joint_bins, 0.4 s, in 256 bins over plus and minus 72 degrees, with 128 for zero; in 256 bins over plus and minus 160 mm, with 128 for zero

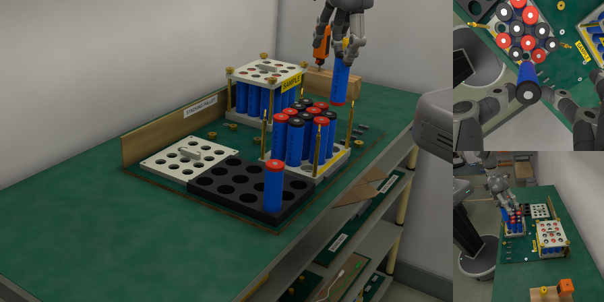R joints -51 17 -54 122 3 55 -10, 495 18 282, 4 -1 -100, 95 -31 4, 30, tips 0 -28 175, 30 94 176, 0 25 177, -30 108 170. Torso joints 838. Base. Camera -393 843 623, 77 -45 -45, -50 -87 2

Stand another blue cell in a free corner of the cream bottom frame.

134 135 134 131 139 120 120 26 128 128 128 128 128 128 128 128 128 128 128 128 128 128 128 128
